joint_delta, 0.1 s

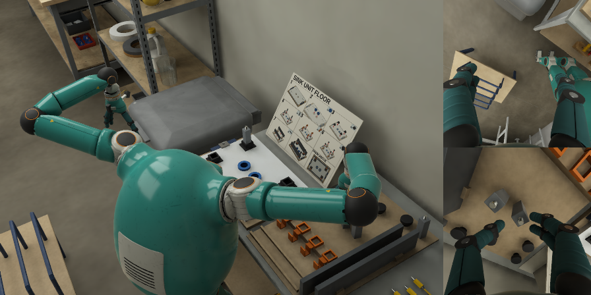R joints 92 111 -89 119 -78 75 106, 340 -441 970, 1 1 -100, -18 98 0, 41, tips 0 -30 145, 12 28 147, -12 29 146. L joints 101 135 -78 131 -66 93 -71, 221 454 1076, 0 0 -100, 0 -100 0, 126, tips 0 75 145, 12 -74 147, -12 -74 147. Torso joints 472. Base. Camera -737 -761 2158, 61 47 -64, 54 -83 -9

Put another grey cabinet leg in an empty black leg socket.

R482485491497485474539499t500500500i500500500m500499500 B500500500
